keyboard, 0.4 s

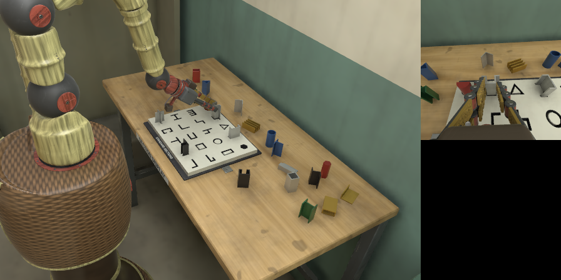R 38 792 1245, 68 62 39, 49 1 -87, 23. Base. Camera 876, 3 61 79, 100 -4 0

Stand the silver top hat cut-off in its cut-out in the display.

> f17 x23
